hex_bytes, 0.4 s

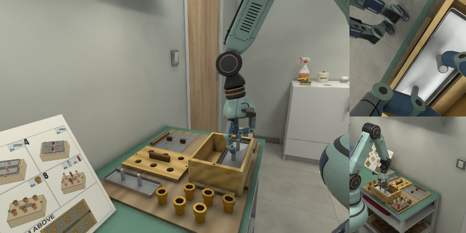R 210 272 556, 20 97 -11, -86 23 45, 74, tips 0 27 97, 47 28 148, -47 27 147. Base. Camera 399, -2 30 95, 100 5 0

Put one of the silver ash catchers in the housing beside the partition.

7FF880A09800800800954800800800800800800800800800800800800
